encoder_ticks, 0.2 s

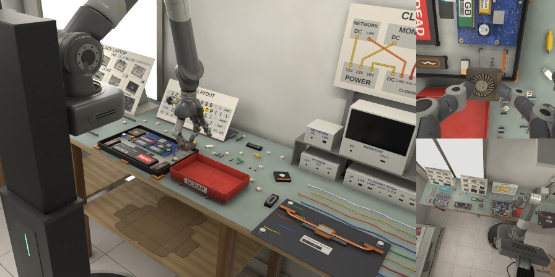R joints 5 44 -4 122 7 16 -20, 487 -59 95, 1 0 -100, 100 -3 1, 33, tips 0 -29 176, 30 106 171, 0 27 178, -30 104 173. Torso joints 909. Base. Camera -566 -876 768, 74 50 -45, 59 -81 6
2102,2554,2007,3435,2132,2227,1817,33,0,-29,176,30,106,171,0,27,178,-30,104,173,909,0,0,2048

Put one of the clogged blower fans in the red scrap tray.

2176,2536,2016,3472,2115,2210,1773,18,0,6,160,30,100,174,0,-22,150,-30,107,170,909,0,0,2048
